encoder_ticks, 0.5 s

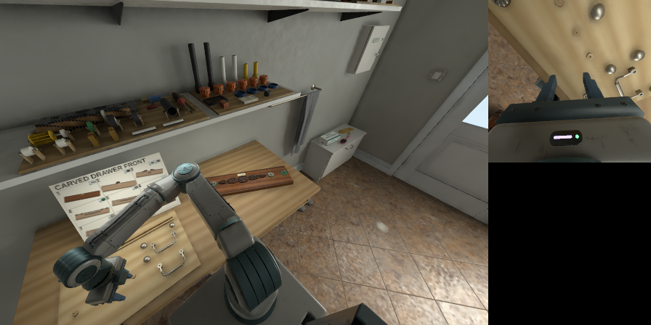R joints 10 87 90 120 -87 89 54, 356 309 88, -1 -1 -100, 83 -56 0, 50. Torso joints 593. Base. Camera -14 94 771, 55 -50 -67, -67 -74 0
2166,3043,3068,3416,1054,3060,2659,50,593,0,0,2048

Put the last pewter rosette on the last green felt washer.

1937,3052,3062,3179,1045,3058,2664,50,595,0,0,2048
